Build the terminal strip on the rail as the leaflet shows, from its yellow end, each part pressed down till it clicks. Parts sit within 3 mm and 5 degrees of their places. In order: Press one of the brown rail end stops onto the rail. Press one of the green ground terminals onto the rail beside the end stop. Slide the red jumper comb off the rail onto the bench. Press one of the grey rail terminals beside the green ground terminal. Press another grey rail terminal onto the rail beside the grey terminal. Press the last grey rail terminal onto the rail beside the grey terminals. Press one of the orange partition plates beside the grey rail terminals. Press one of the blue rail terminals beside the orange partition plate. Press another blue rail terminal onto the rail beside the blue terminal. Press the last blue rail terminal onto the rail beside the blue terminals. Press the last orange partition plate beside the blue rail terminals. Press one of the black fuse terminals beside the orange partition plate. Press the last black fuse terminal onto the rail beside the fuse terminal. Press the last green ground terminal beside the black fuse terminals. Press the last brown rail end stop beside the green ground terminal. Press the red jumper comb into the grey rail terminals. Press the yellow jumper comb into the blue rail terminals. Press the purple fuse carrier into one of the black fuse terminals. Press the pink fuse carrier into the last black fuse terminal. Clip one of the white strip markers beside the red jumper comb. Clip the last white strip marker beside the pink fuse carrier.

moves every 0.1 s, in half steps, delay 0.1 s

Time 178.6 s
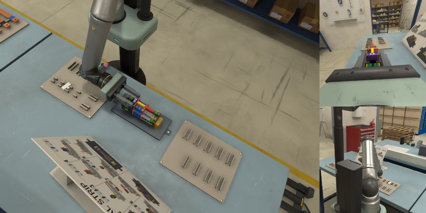C560 R498685363586507449449500414039e473600426

R499480490519512504500
R496492484534522506500e515458541
R488504481547532507500
R480508486553540505500
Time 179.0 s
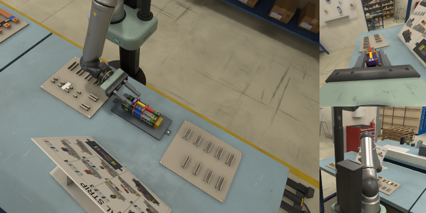C560 R497683360576524440435517426039e475591435

R473512491554544504500
R468514500552548503500
R463514508548550501500
R459514518548552498500
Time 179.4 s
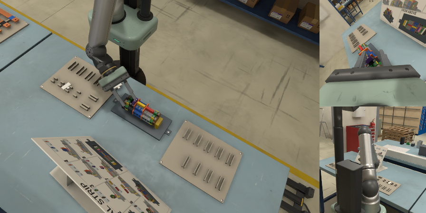C560 R489685359552550431415539464039e476581447

R457516526546554497500
R455516536543556498500
R453516544542556499500
R452514553540558498500
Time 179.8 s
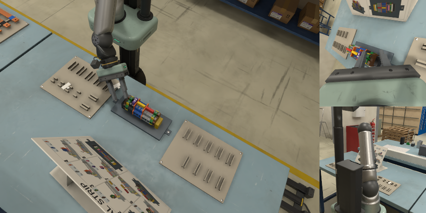C560 R480689367526572435413546516039e473573458

R453514560538560499500
R455514569535562500500
R454516577532562500500
R458516587531562502500
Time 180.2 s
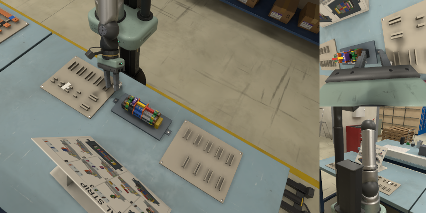C560 R470692382500587451433536564039e465568466

R461516593530564504500
R464516600529564506500
R466516608528564507500
R470516610527564509500
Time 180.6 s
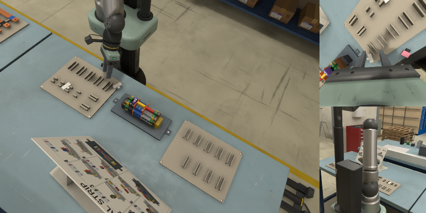C560 R462695404478595476471518594039e464566471

R473518609526562511500
R480522593522550510500
R487526569515536509500
R495536536510518506500
